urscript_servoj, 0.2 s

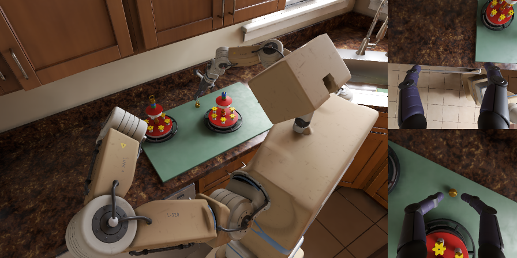R joints 103 17 -122 56 -49 9 -141, 634 -247 94, 46 6 -89, 15 -99 1, 34, tips 0 -26 146, 0 25 146. L joints 156 56 -125 120 -74 18 -129, 408 351 294, 47 -8 -88, -17 -98 0, 126, tips 0 75 146, 0 -74 147. Torso joints 562. Base. Camera -127 521 917, 52 -49 -70, -72 -70 -4
servoj([1.7899, 0.2909, -2.1334, 0.9764, -0.8472, 0.1561, -2.4659]) # right
rq_move(185) # right
set_thumb([0.000, -0.026, 0.146]) # right
set_index([0.000, 0.025, 0.146]) # right
servoj([2.7293, 0.9805, -2.1865, 2.0920, -1.2829, 0.3199, -2.2446]) # left
rq_move(0) # left
set_thumb([0.000, 0.075, 0.146]) # left
set_index([0.000, -0.074, 0.147]) # left
set_torso([0.562])
set_base([0.000, 0.000, 0.0000])

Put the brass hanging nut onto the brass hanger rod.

servoj([1.7544, 0.2652, -2.1468, 0.9114, -0.8196, 0.1704, -2.4825]) # right
rq_move(184) # right
set_index([0.000, 0.026, 0.146]) # right
servoj([2.7297, 0.9814, -2.1864, 2.0922, -1.2829, 0.3205, -2.2448]) # left
set_base([0.000, 0.000, 0.0003])
